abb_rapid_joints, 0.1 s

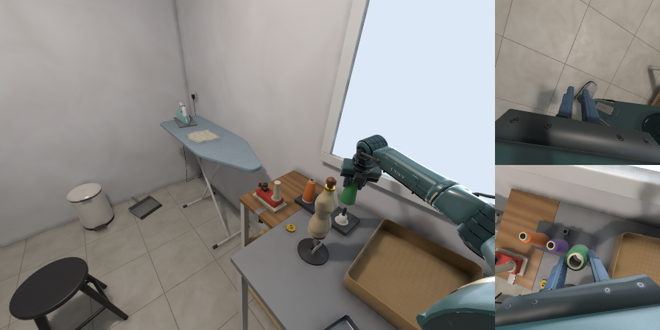R joints 52 62 -42 66 -126 76 39, 546 -588 1013, 30 -27 -91, -66 -75 1, 39. L joints -19 12 3 31 -89 12 -57, 61 353 487, 22 -1 -98, 49 -86 12, 15. Torso joints 498. Base. Camera 114 -30 1450, 81 -28 -51, -33 -95 0
T_ROB_R: MoveAbsJ [51.8,61.5,-42.2,66.3,-126.2,75.8,39.0], vmax, fine, tool0;
T_ROB_R: g_MoveTo 39.0;
T_ROB_L: MoveAbsJ [-19.2,11.9,2.7,31.5,-88.8,12.3,-57.0], vmax, fine, tool0;
T_ROB_L: g_MoveTo 15.0;
Set_torso [498.2];
Set_base [0.0,0.0,0.0];

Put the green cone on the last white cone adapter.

T_ROB_R: MoveAbsJ [50.8,61.5,-42.3,66.2,-126.1,74.7,39.1], vmax, fine, tool0;
T_ROB_R: g_MoveTo 34.3;
T_ROB_L: MoveAbsJ [-19.2,11.9,2.7,31.6,-88.8,12.3,-56.8], vmax, fine, tool0;
Set_base [0.1,0.0,0.0];
